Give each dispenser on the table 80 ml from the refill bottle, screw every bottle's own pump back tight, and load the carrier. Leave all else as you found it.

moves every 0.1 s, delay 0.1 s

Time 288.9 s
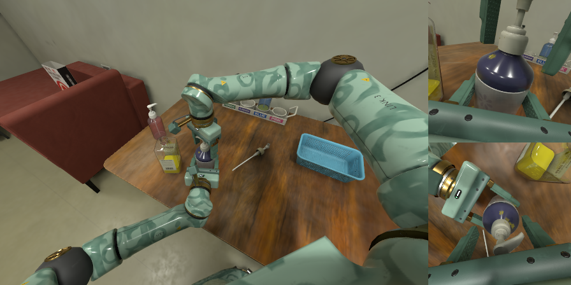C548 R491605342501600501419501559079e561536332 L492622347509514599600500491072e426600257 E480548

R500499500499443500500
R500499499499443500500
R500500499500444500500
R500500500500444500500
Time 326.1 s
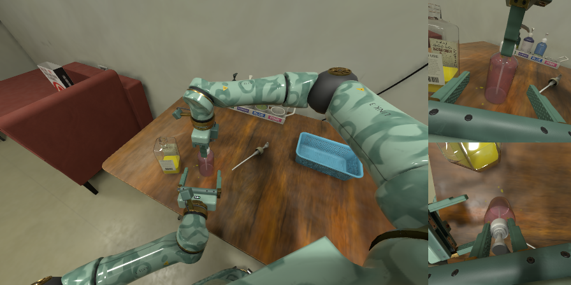C548 R491607342500600500516500599029e563544332 L490619329509514599600500491104e420605246 E480548

L505503526500500501479
L504503530
L504503529
L502503522
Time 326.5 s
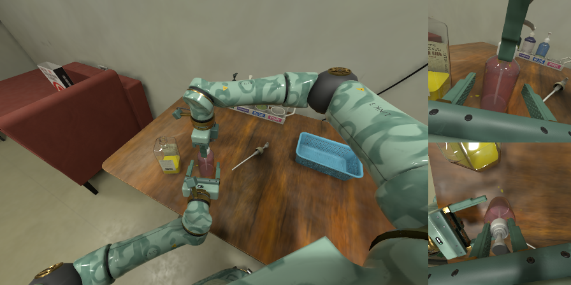C548 R491607342500600500516500599029e563544332 L492620339508513599600501491083e424603252 E480548

L501502514
L501501507
hold
hold
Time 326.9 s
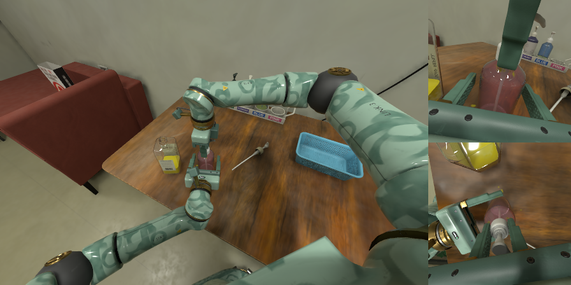C548 R491607342500600500516500599029e563544332 L493621346508514599600501491083e427601256 E480548

L500499499500500500474
hold
hold
hold
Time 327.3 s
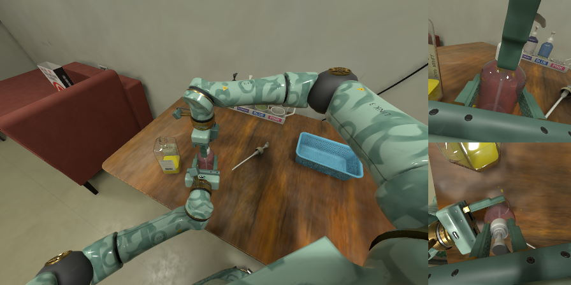C548 R491607342500600500516500599029e563544332 L493621346508514599600501491061e427601256 E480548

hold
hold
R500500500500478500500
R500499500500456500500
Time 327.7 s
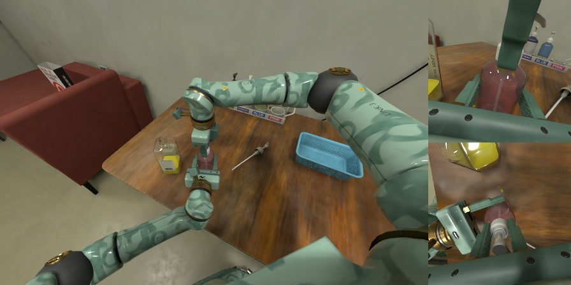C548 R491607342500600500514500599029e563543332 L493621346508514599600501491061e427601256 E480548

R500500500500446500500
R500500500500445500500
R500500500500445500500
R500500500500446500500
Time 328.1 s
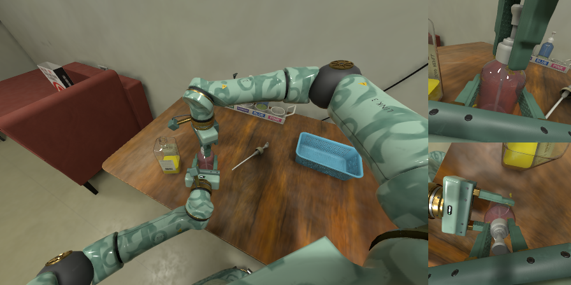C548 R491607342500600500441500581029e562539332 L493621346508514599600501492061e427601256 E480548

R500500500500446500500
R500500500500446500500
R500500500500446500500
R500500500500446500500
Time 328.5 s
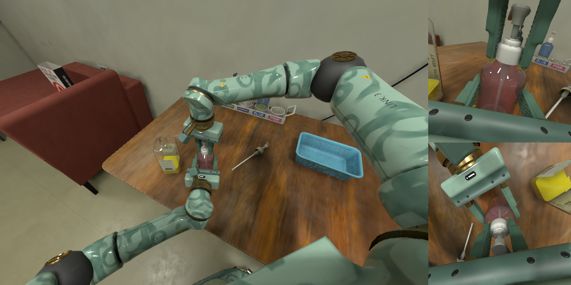C548 R491607342500600500401500516029e561535332 L493621346508514599600500492061e427601256 E480548

R500500500499446500500
R500500500499446500500
R500500499499446500500
R500500499500446500500
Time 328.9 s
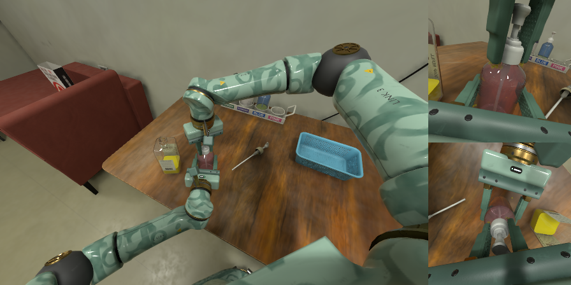C548 R491606342500600500413500450029e561533332 L493621346508514599600500492061e427601256 E480548

R500500499500446500500
R500500500499446500500
R500500500499446500500
R500500499499446500500
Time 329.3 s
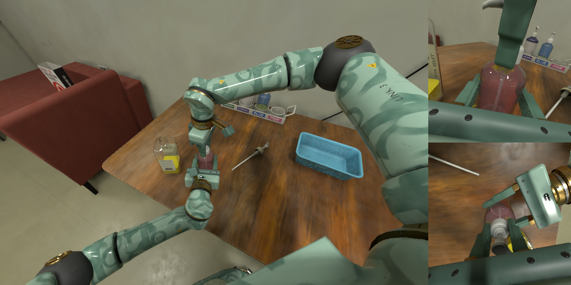C548 R491606342500600500483500401029e560529332 L493621346508514599600500492061e427601256 E480548

R500500499500446500500
R500500499500446500500
R500500499499446500500
R500500499499446499500
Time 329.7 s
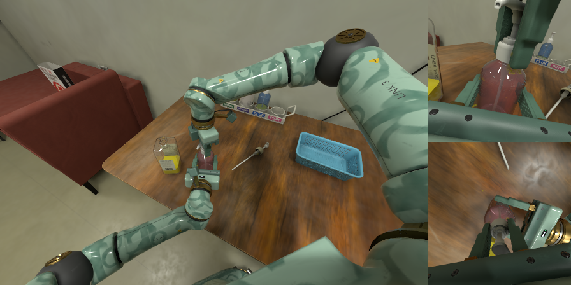C548 R491606342499600501550501413029e559527331 L493621346508513599600500491061e427601256 E480548

R500500499500446499500
R500500499500446500500
R500500500499446500500
R500500500499446500500
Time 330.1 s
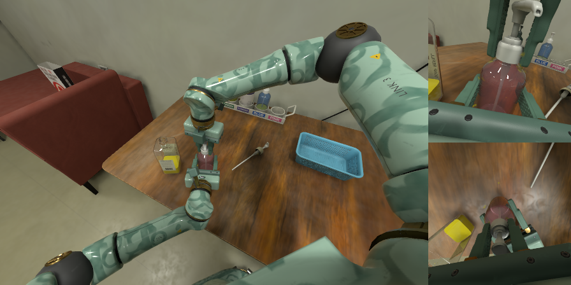C548 R491606342499600500599501483029e558525331 L493621346508513599600500491061e427601256 E480548

R500500499500446500500 L500500500
R500500499500450500540
R501500499500468500540
R500500500500487500540
